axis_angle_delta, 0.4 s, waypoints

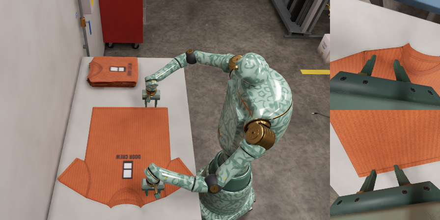R 529 -312 62, 0 0 -100, 100 -1 0, 50. L 529 302 53, -1 0 -100, 100 0 -1, 50. Base. Camera 576 1066 1563, -7 -66 -75, -100 4 5

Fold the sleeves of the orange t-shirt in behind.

right position: -0.5 -0.6 -3.7; rotation: 0.35 -0.94 0.02 0.4
left position: -0.1 -1.0 -3.5; rotation: -0.48 -0.59 -0.65 0.7
